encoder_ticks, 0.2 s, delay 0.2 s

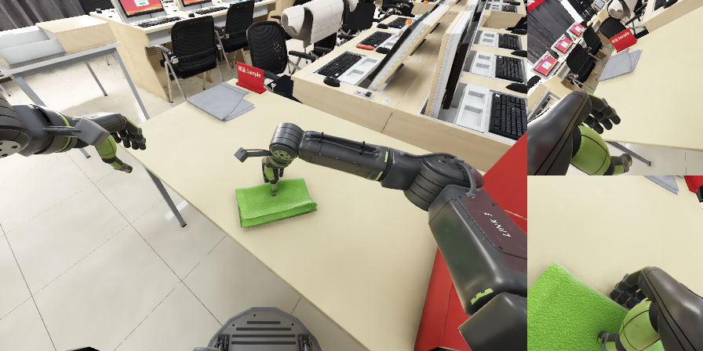R joints 74 22 -83 93 57 -79 59, 496 -21 22, -25 -5 -97, 94 22 -25, 49, tips 15 15 125, 21 79 126, 4 79 125, -12 78 122, -28 80 110. L joints 95 82 -75 135 68 -72 52, 419 282 222, 17 -2 -98, -98 9 -18, 44, tips 14 -17 124, 21 -76 125, 4 -77 125, -13 -77 121, -28 -79 110. Torso joints 336. Base. Head 0 49. Camera 99 2 523, 66 0 -75, 0 -100 0
2893,2298,1101,3109,2692,1147,2720,49,15,15,125,21,79,126,4,79,125,-12,78,122,-28,80,110,3127,2975,1193,3583,2826,1223,2635,44,14,-17,124,21,-76,125,4,-77,125,-13,-77,121,-28,-79,110,336,0,0,2048,2048,2601

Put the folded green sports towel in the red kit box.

2892,2291,1102,3094,2724,1127,2706,0,19,58,111,20,54,121,4,64,122,-12,69,122,-27,71,110,3127,2975,1193,3583,2826,1223,2635,45,15,-18,124,21,-77,125,4,-76,125,-13,-76,121,-28,-78,110,336,0,0,2048,2048,2600
